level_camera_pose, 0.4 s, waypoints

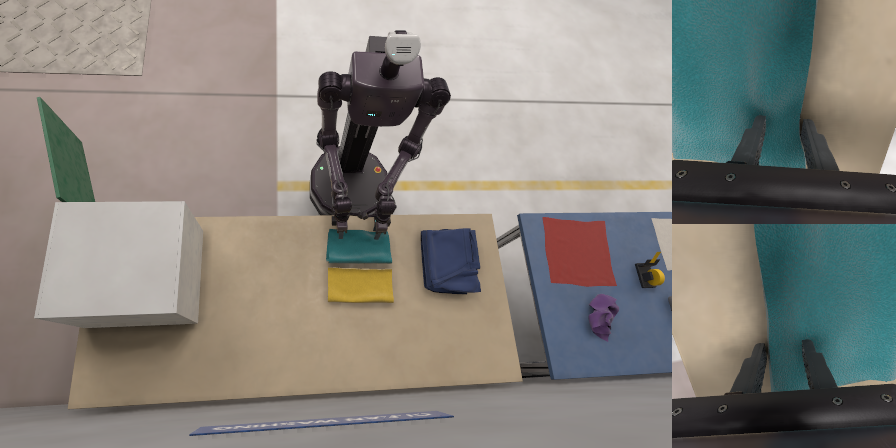R 217 1846 608, 7 96 -29, 3 -29 -96, 37. L 387 1846 610, -3 96 -28, -3 28 96, 38. Base. Camera 2686, 10 94 33, 99 -10 0
R554961402507596471503471404037 L597961403497596472497528596038 B500500500

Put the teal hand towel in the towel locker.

R554960402506591460503460409045 L597960402496592461497539592051
